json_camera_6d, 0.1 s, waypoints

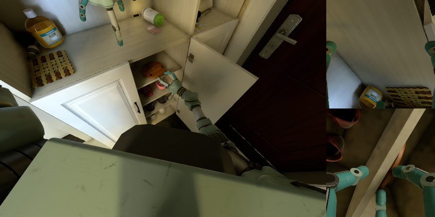R -2 -202 747, -70 -62 36, 1 -51 -86, 44, tips 0 -30 146, 26 15 146, -26 15 146. L -195 -311 412, -25 12 96, 49 87 2, 142, tips 0 82 147, 71 -41 147, -71 -41 147. Camera 1356, 0 -51 -86
{"right": {"position": [-0.002, -0.202, 0.747], "rotation": [-0.718, 0.598, -0.357, 0.007, -0.507, -0.862], "gripper": 0.044, "thumb": [0.000, -0.030, 0.146], "index": [0.026, 0.015, 0.146], "middle": [-0.026, 0.015, 0.146]}, "left": {"position": [-0.195, -0.311, 0.412], "rotation": [0.834, -0.476, 0.279, 0.491, 0.871, 0.018], "gripper": 0.142, "thumb": [0.000, 0.082, 0.147], "index": [0.071, -0.041, 0.147], "middle": [-0.071, -0.041, 0.147]}}

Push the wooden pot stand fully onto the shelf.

{"right": {"position": [-0.002, -0.209, 0.750], "rotation": [-0.717, 0.598, -0.357, 0.006, -0.507, -0.862], "gripper": 0.044, "thumb": [0.000, -0.031, 0.146], "index": [0.026, 0.015, 0.146], "middle": [-0.026, 0.015, 0.146]}, "left": {"position": [-0.195, -0.310, 0.411], "rotation": [0.827, -0.486, 0.281, 0.503, 0.864, 0.015], "gripper": 0.142, "thumb": [0.000, 0.081, 0.147], "index": [0.071, -0.040, 0.147], "middle": [-0.071, -0.041, 0.147]}}
